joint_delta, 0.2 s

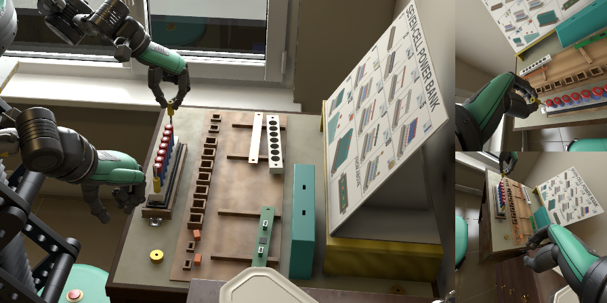R joints 83 96 -86 124 106 -51 -33, 378 -301 1022, 1 -1 -100, 61 79 0, 22, tips 15 29 124, 24 66 126, 6 65 126, -10 40 66, -21 39 60. L joints 17 30 -40 133 1 -104 61, 387 117 945, 1 -1 -100, -96 -27 -1, 5, tips 15 -34 124, 24 -55 125, 6 -53 125, -10 -43 56, -22 -42 51. Torso joints 326. Base. Camera 626 -1024 1714, -8 79 -61, 99 11 0

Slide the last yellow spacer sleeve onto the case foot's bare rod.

R500500500500500500500499t500500500i500500500m500500500r500500500l500500500 L496502499497498507502495t501492498i499504499m500503498r500501500l500500500
